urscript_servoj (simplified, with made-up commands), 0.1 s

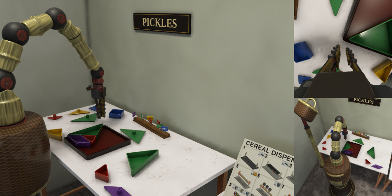R joints 4 28 36 84 0 32 80, 618 -40 94, 0 0 -100, -99 -11 0, 20. Torso joints 329. Base. Camera -626 -1242 757, 79 53 -31, 56 -83 -1
servoj([0.0682, 0.4891, 0.6229, 1.4591, -0.0041, 0.5603, 1.3997])
rq_move(216)
set_torso([0.329])
set_base([0.000, 0.000, 0.0000])

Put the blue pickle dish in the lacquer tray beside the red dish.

servoj([0.0454, 0.6030, 0.5605, 1.3185, 0.0013, 0.6421, 1.3309])
